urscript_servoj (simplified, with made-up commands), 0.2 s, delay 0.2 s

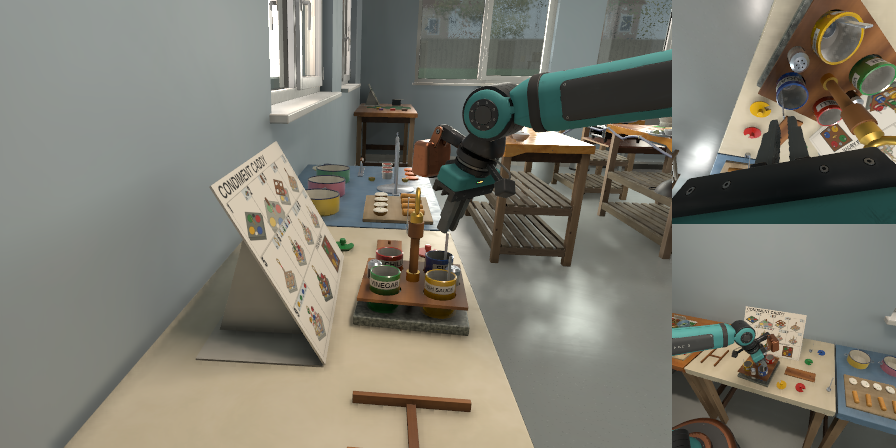R joints 32 -17 119 -4 58 11, 472 -275 141, 26 -23 -94, 66 75 0, 12. Camera 503 576 408, 20 -93 -31, -98 -21 1
servoj([0.5632, -0.2925, 2.0747, -0.0697, 1.0094, 0.1852])
rq_move(227)

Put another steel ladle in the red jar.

servoj([0.6672, -0.1973, 1.9813, 0.0923, 0.9084, -0.2076])
rq_move(199)
